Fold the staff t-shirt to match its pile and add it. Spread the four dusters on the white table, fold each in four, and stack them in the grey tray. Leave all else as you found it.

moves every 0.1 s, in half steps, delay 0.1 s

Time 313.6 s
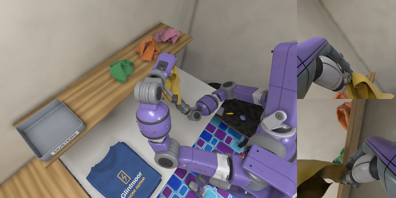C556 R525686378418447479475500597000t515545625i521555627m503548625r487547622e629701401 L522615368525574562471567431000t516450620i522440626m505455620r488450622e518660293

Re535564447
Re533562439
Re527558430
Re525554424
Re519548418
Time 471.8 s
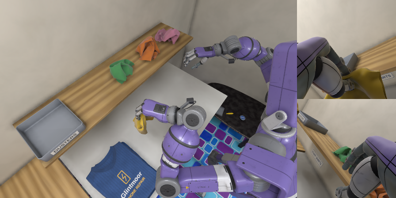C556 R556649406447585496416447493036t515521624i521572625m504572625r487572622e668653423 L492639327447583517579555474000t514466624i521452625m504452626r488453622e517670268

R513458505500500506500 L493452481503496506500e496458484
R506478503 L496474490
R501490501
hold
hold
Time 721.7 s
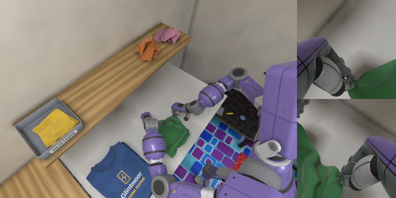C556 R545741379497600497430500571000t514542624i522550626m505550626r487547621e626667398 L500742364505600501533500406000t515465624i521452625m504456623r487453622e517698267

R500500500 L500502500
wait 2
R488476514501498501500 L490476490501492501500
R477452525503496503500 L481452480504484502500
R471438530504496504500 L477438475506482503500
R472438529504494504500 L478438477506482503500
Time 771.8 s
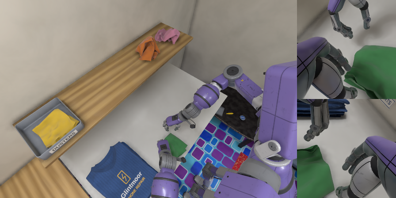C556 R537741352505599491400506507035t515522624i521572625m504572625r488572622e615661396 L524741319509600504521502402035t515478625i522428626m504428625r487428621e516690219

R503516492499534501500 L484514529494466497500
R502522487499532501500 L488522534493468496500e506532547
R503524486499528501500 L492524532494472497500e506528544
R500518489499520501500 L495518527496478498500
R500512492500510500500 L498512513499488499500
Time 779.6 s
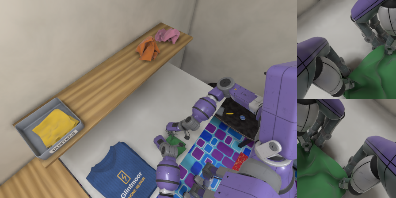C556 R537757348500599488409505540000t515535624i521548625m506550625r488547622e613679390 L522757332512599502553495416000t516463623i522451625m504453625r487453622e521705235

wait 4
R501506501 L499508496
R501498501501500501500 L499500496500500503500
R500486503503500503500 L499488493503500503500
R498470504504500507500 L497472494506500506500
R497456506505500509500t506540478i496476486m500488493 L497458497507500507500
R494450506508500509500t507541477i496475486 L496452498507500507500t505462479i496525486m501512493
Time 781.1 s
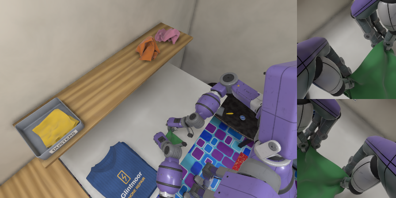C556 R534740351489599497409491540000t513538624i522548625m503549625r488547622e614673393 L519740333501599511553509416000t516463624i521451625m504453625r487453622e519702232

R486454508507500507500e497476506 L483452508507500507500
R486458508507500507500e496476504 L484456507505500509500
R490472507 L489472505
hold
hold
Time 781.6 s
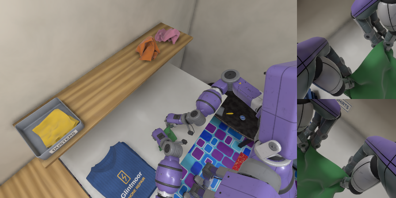C556 R531730353484599502409484539000t513538624i522548625m503549625r488547622e614668394 L516730335496599516552516416000t516463624i521451625m504453625r487453622e517699233

hold
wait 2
R489464500504500507500 L489464500506500506500
R476428501510500513500 L477426502510500510500e479470495
R472408499511500514500e484456501 L472406499512502513500
R472406496511498514500t507539478i496476486m502487493e482454498 L472406499512502513500
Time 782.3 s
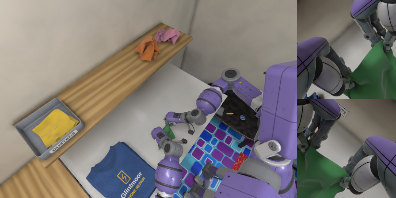C556 R529723353479598505410479539000t513538624i522548625m503549625r488547622e613665394 L513723335492598519552520417000t516463624i521451625m504453625r487453622e515697232

R475410494511500512500t506532485i497480490m502490495e482456498 L475410497512500513500
R475408494511500512500t505525490i497484493m501492496e479456495 L475408494512500513500t505462479i496526486m501512493
R476410489508500512500t504521492i498487494m500493497e479454492 L476408489510500510500t503468485i497521489m501510494
R476408487508500512500e479452490 L476406487508500509500t502476490i498517492m501508496
R476408484510500510500e478452488 L478408485507500510500t501480493i498514494m501506497
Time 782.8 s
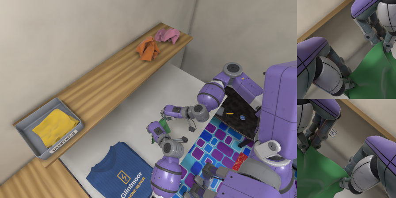C556 R521699352468594514413466536000t514537624i521548625m504549626r488547622e608653393 L506699334482594530548535420000t516463624i522451625m503453625r487453622e510687230

R476408484508500509500e478450485 L476410484507500510500
R476408484508500509500e479450484 L475410482508500509500
R476406484508500512500e479452481 L474406481510500510500t503477491i502517493m501507496
R476408481508500509500e479454481 L475408480510500510500t504473488i502519491m502508495
R478408480508500509500t506527489i501485493m501492495e479448475 L475408480508500509500t504469485i501522489m502509494
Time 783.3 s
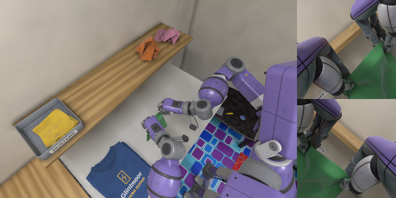C556 R515675348460589521417455533000t512536624i518548624m504549626r488547622e602641390 L500675330474589536545544423000t515464624i518450625m503453626r487453622e506676228

R478408480508500509500t507531486i501482491m501490494 L477408478507500507500t504465482i499524488m500511493
R478406480507500510500t505524491i500486494m500492496 L477406478505500509500t502472488i498520491m499510495
R478410480505500509500t504522491i498487494m499492496 L478412480505500509500t501480492i498515493m502505497
R477406478507500507500e484452468 L477408478508500509500
R478408477507500507500e487448466 L475408477508500509500
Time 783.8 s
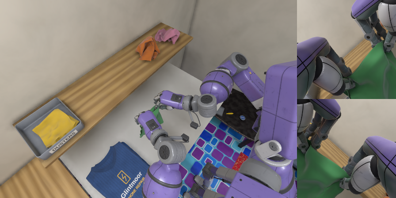C556 R509651343454585526421447530000t514537624i522547625m504549626r488547622e597629383 L493651325467585541541552425000t518464624i523451625m506453626r487453622e504666227

R478412477505500509500e487454466 L478412477507500507500i494511495
R482428481505500509500t505527489i498486493m502492496e492462472 L482428481506500506500
R488446487t506531486i498483492m502491495e493474479 L486446486504500504500
R494474494503500503500t506535483i497481490m502490494 L493474493t502476491i498515494m500507497
R499488499t507538480i497478488m501488493 L497488497t502479492i499514494m499506497
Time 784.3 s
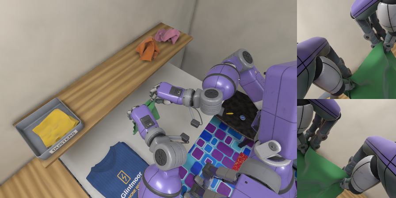C556 R504631338449581530424442527000t513537624i521547625m505549626r488547622e594618375 L488631320463581546538558428000t516464624i520452625m505454625r487453622e502659228

Rt507541477i497476486m499486492 Lt502476490i499515493
Rt506535482i497480489m498488493 Lt501479492i498514494
Rt505527488i498484492m501491495
Rt504521492i498487494m499492496 Lm502505497
L500500500i494512495
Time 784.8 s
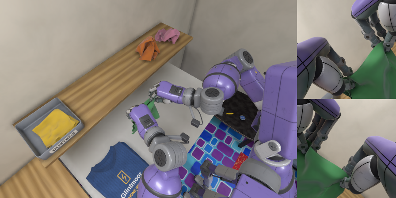C556 R503629338449580531424441527000t513538624i521548625m506550626r488547622e594617375 L488630320462580546538559429000t517463624i525452625m503454625r487453622e502658228

hold
Ri497487494 B501501500
Li500514494 B502504500
Rt504526489i496485493m502492496 Lt504475490i501517493m501507496 B504509500
Rt505530486i497482491m502491495 Lt504471487i499519491m501509495 B507514500
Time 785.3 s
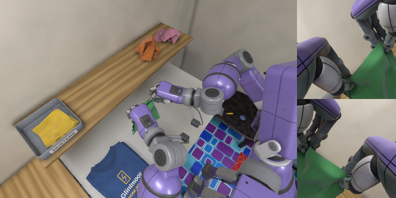C556 R503629337448580531424441527000t513537624i522548625m503549626r488547622e593617375 L488630320462580546538559429000t515464624i520451625m504453626r487453622e502658228

Rt504522491i497487494m502493496 Lt501478491i497513494m501506496 B509518500
Lt501479492 B511522500
Rt504521492 B513525500
B515529500
B517532500
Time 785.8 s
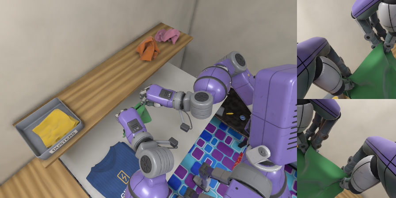C556 R493629333448580531424441527000t514537624i523547625m505549626r488547622e584617370 L478630316462580546538559429000t515463624i520450625m505453625r487453622e492658224

B518535500
B519537500
B520539500
B520539500
B521540500
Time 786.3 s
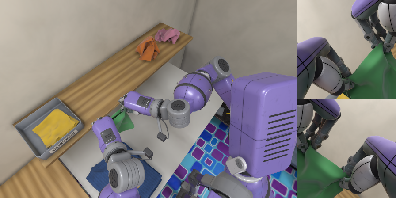C556 R474630325448580531424441527000t514537624i523547625m505549626r488547622e565617363 L458630308462580546538559429000t515463624i519450625m505453625r487453622e473658216

B521540500
B521540500
B520539500
B519536500
B517534500
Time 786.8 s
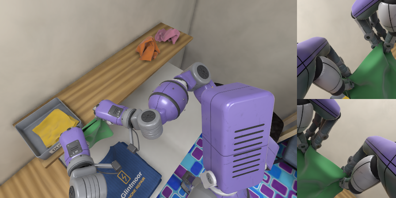C556 R452630317449580531424441527000t514537624i523547625m505549626r488547622e543617354 L437630299462580546538559429000t515463624i519450625m505453625r487453622e451658207

B516531500
B515529500
B513526500
B511522500
B509518500
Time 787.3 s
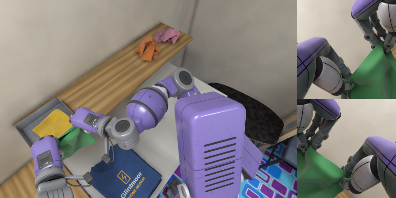C556 R435630310449580531424441527000t514537624i523547625m505549626r488547622e527617347 L420630292463580546538559429000t515463624i519450625m505453625r487453622e435658201

B508514500
B505510500
hold
hold
hold
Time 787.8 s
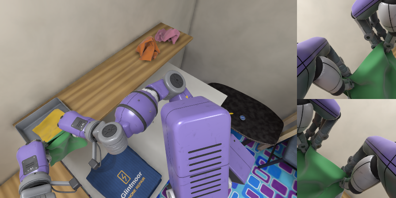C556 R428630307449580531424441527000t514537624i524547625m505549626r488547622e520617344 L413630289463580546538559429000t515463624i519450625m505453625r487453622e428658198

hold
hold
hold
hold
hold
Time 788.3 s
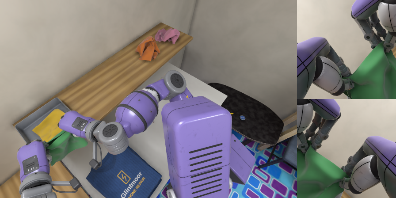C556 R429630307449580531424441527000t514537624i523547625m505549626r488547622e520617344 L413630289462580546538559429000t515463624i519450625m505453625r487453622e428658198

hold
hold
hold
hold
hold
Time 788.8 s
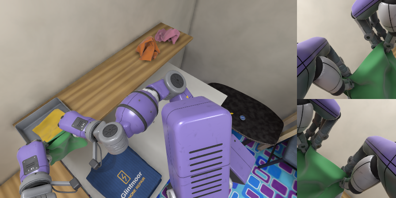C556 R429630307449580531424441527000t514537624i524547625m505549626r488547622e520617344 L414630289462580546538559429000t515463624i519450625m505453625r487453622e428658198

hold
R500500500
hold
hold
hold
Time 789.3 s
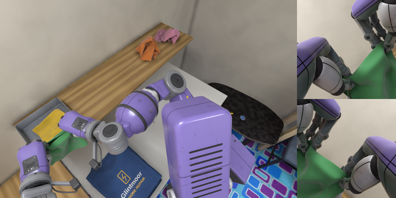C556 R429630307448580531424441527000t514537624i524547625m505549626r488547622e520617344 L414630289462580546538559429000t515463624i519450625m505453625r487453622e428658198

hold
hold
R493504507499500499500 L493504507499500499500
R486510514 L487510515
R474516525497500497500 L477514525497500497500
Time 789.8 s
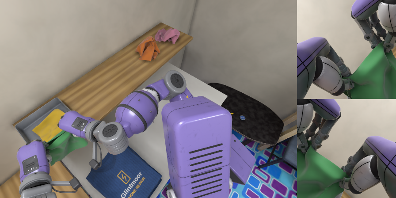C556 R429630307449580531424441527000t514537624i523547625m505549626r488547622e520618344 L413630290463581546538559429000t515463624i519450625m505453625r487453622e428658198

R467518532497500494500 L469518532496498496500
R465516536496500493500 L465516536494498494500
R464516534493500493500t503524491i496487494m500492496 L462516536494500494500
R464514534493500493500t504528488i495485493m500491495e493514501 L464514534494500494500
R462514533494500494500t505532485i496482491m500489494e493510498 L462514533494500494500
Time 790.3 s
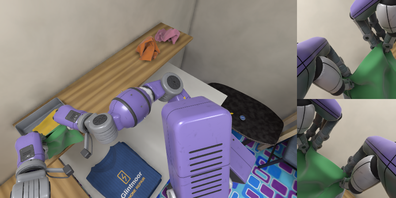C556 R421634315453584528421446529000t514537624i523548625m505549626r488547622e518622345 L406634297466584543541554426000t515463624i519450625m505453625r487453622e426660206

R462516533496500496500t506535482i497479489m501488493e489514497 L462516533494500494500
R462520533496500496500t507539478i496477487m502487492e487514495 L461520532496500496500t502478491i500516493m500507496
R462522533496500496500t508542475i496475485m503486492 L464520532496500496500t503473488i499519491m500509495
R464522532496500496500 L464524529496500496500t504469486i499521490m500510495
R464526532496500496500 L464524532496500496500t503473488i498519491m501508495
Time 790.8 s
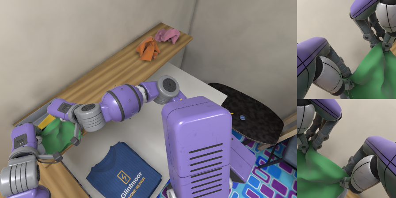C556 R411639323458587524418452532000t514539624i522548625m505550626r488547622e515625344 L396639306471588538543548424000t516463624i520450625m504453625r487453622e426660214

R465524530496500496500t507539478i496476487m501486492 L465526530497498497500t501480492i498515493m500506496
R465526530496500496500t506532484i497480490m500488494 L465526530497498497500t501476489i497517492m499508495
R467526529496500498500t505526489i497484492m501490495 L464528529497500497500t501480492i498515493m500506496
R467528529496500498500t504525489m501491495 L465528527496500496500
R468530527497500497500t504524490i497485493 L468528527t502476490i497517492m499508496
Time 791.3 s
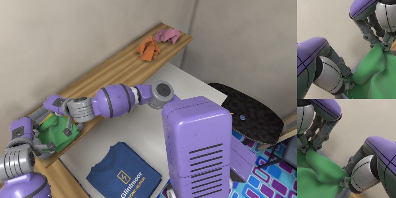C556 R402645331461590520416456533000t514538624i522548625m506550626r488547622e510630341 L387646314474590535545544422000t516463624i522450625m505453625r487453622e426660222

R467530529497500497500t504521492i497487494m500491495 L468530527497500497500t501480492i496514494m500507497
R468532527497500497500 L468532527499500496500m501506497
R470532526497500497500t504525489i496485493m500490495 L470532526499500496500t501478491i495515493
R470534526497500497500t504524490 L470534526497500497500t500479492i493512495
R471536525497500497500t503521492i497487494m500492496 L471536525497500497500t501478491i494513494
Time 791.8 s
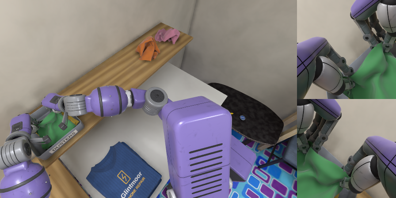C556 R394654338464592518415460535000t514538624i523548625m505550626r488547622e504636337 L379654321478592533547540421000t517463624i526452625m503455625r487453622e426661229

R474534525t504523490i497485493m501491495 L473534523497498497500i495515493
R484522515499500499500t505522491i499485493 L483522514t502480492i496515493
Rt506523490 Lt504479491i500517492
Rt504522491i497486494 Lt502480492i498516493
Rt504521492i497487494m501492496 Lt501481493i495514494
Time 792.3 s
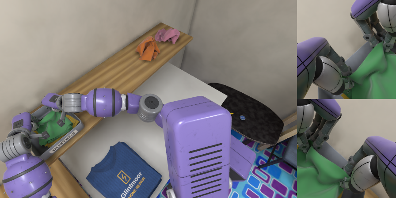C556 R389660343466593516414463535000t514538624i523548625m504550626r488547622e500639332 L374660325479593531548537421000t516462624i524450626m503454625r487453622e427661235

hold
hold
Rt506521492 Li497515493
Lt502481492
R499502501 L499504499
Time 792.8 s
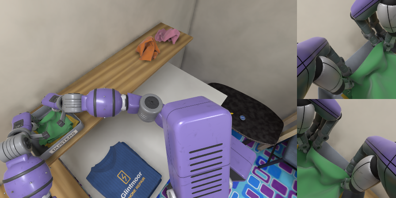C556 R389660342466593516414463535000t511538624i517549625m505551627r488547622e500639332 L374660325479593531548537421000t515462624i521450626m503454625r487453622e427661235

R497506503 L496508501
R496510504 L494510503499500499500t504479491i500518492
R496512504t506526489i502484492m500490494 L494510503t504475489i500521491m502508496
R497512503t507527488i502482492m500489494 L497510503t504473488i499521490m502509495
R496510501499500499500t506521492i501486494m500491496 L497512503t502481492i497516493m501507496
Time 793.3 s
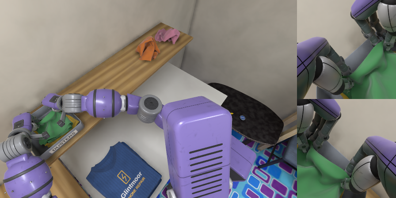C556 R388662343466593516414463535000t512538624i518549625m505551626r488547622e500640331 L373662325480593531548537420000t516461624i523449626m503453626r487453622e428661235

R496510501 L497512503
R494510503 L496512504499502499500
R496510504 L497510503
Ri496489495m500492495 Lm502506497
L499504499
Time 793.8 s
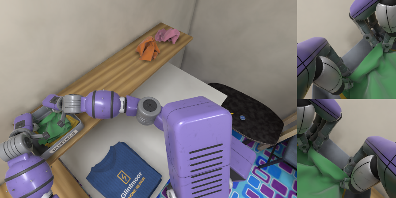C556 R387665344467593515414463536000t513537624i524546624m505550627r488547622e498642330 L372665326481593530548536420000t514461624i519449626m502454625r487453622e428662236

hold
hold
hold
R501496501t504520492i496490495m500493496r500501500 L499496501t503482493i500516494m502505497
R501490501t503511496i497498499m500500498r499507501 L499490501t502491496i501506497m501497498r500493501
R500488500t502497499i500511501m499512500r500513500 L500488500t500504499i500491500m500488499r499486500
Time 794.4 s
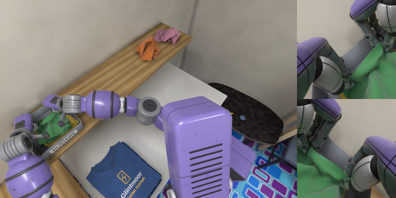C556 R387664344467593515414463535000t512537624i521547624m504550626r488547622e498642330 L372664326481593530548536420000t516462624i524450625m504453626r487453622e428662236

R500490500t503489500i500515500m500512498r500517501 L500490500t499512500i497484500m500483500r500485500
R499492499t503487501i500520500m500516499r501511499 L500490500t500514501i499481500m501484500r501484500
R499490499i500514500m500509500r500509499 L500490500i499489500m501489501r501491500
R499490499t500497500i500506500r500505499 L500490500t500503501i499496500m500495500
R500490500 L500490500i500501500
